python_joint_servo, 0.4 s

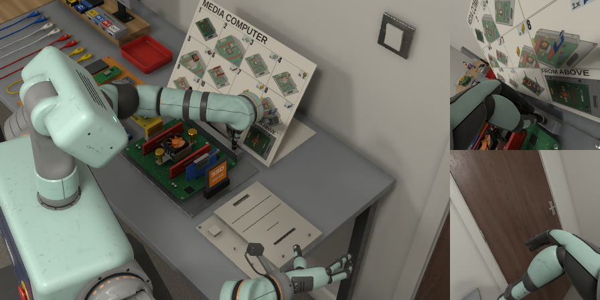R joints 1 14 -12 144 11 -72 111, 440 -177 257, 72 60 -34, 67 -74 11, 81, tips 13 -10 103, 18 89 104, 3 90 105. L joints 49 43 -44 83 77 -136 163, 538 329 85, 1 0 -100, -21 -98 0, 2, tips 12 -32 104, 18 -47 106, 3 -46 105. Torso joints 289. Base. Camera -85 -733 1306, 34 61 -72, 88 -48 1
right.servo_j([0.012, 0.236, -0.207, 2.508, 0.191, -1.260, 1.941])
right.gripper.move(0.081)
right.move_thumb(0.013, -0.010, 0.103)
right.move_index(0.018, 0.089, 0.104)
right.move_middle(0.003, 0.090, 0.105)
left.servo_j([0.861, 0.754, -0.776, 1.453, 1.352, -2.375, 2.838])
left.gripper.move(0.002)
left.move_thumb(0.012, -0.032, 0.104)
left.move_index(0.018, -0.047, 0.106)
left.move_middle(0.003, -0.046, 0.105)
torso.move(0.289)
base.move(0.000, 0.000, 0.000)

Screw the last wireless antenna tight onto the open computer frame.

right.servo_j([0.011, 0.236, -0.208, 2.509, 0.189, -1.261, 1.941])
left.servo_j([0.816, 0.835, -0.793, 1.571, 1.211, -2.157, 2.539])
left.gripper.move(0.000)
left.move_thumb(0.014, -0.041, 0.102)
left.move_index(0.017, -0.039, 0.103)
left.move_middle(0.004, -0.043, 0.104)
